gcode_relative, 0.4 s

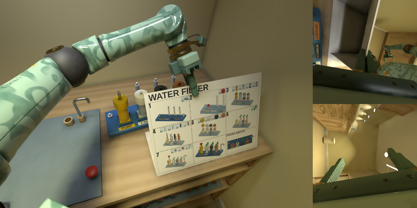R -191 -203 744, -79 54 29, 0 -47 88, 110. L 517 35 1106, -23 -49 -84, -72 -50 49, 3. Base. Camera 127 27 1423, 67 23 -71, 33 -94 0

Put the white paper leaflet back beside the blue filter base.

T2 G91 G1 X-0.6 Y-0.1 Z-0.2 A0.4 B0.3 C-0.1 S35.6
